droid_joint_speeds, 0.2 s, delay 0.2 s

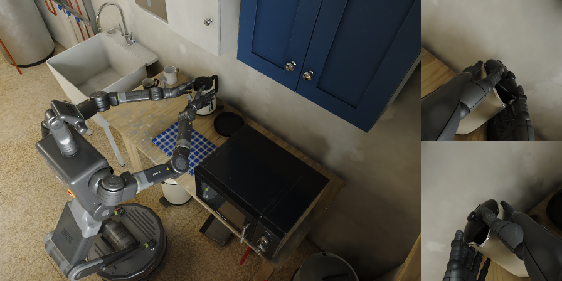R joints 67 10 -60 57 18 -23 128, 746 41 1024, 45 88 -18, 87 -47 -14, 51, tips 68 87 87, 34 148 90, 5 159 95, -23 150 90, -50 125 80. L joints 72 23 -71 65 28 -19 131, 738 30 1027, 42 -89 -19, -89 -45 13, 50, tips 69 -87 86, 34 -148 90, 5 -157 96, -18 -149 92, -49 -124 82. Torso joints 292. Camera -131 -910 2261, 44 42 -80, 68 -73 0

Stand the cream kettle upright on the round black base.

[0.01, 0.00, -0.02, 0.00, 0.04, 0.00, -0.02, 0.62, 0.000, 0.000, 0.000, 0.000, -0.005, 0.004, 0.002, -0.006, 0.006, 0.001, -0.003, 0.005, 0.004, -0.006, 0.006, 0.00, -0.01, 0.01, 0.00, 0.00, -0.01, -0.01, 0.51, 0.000, 0.000, 0.000, 0.000, 0.000, 0.000, 0.000, 0.003, 0.005, -0.007, 0.000, -0.002, 0.000, 0.000, 0.000, 0.000]
